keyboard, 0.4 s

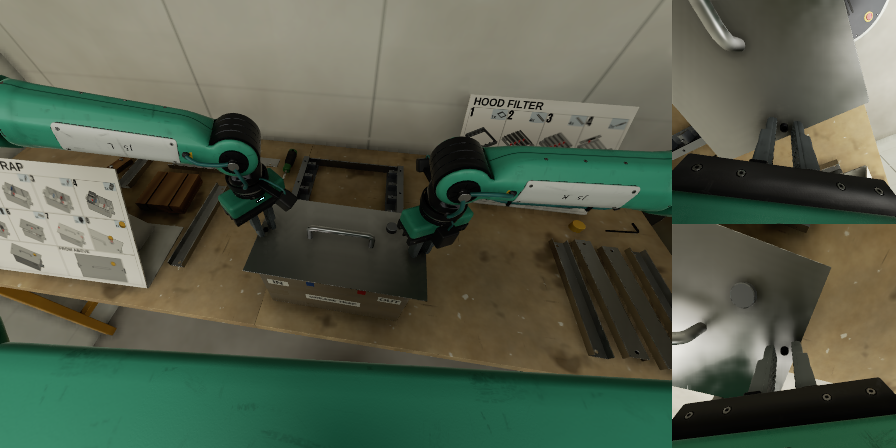R 169 459 276, 0 100 0, 95 0 31, 19. L -151 459 331, 0 100 -1, -72 -1 -69, 18. Base. Head 3 53. Camera 636, 0 80 59, 100 0 0

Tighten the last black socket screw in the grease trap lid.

R> q12 L> q13
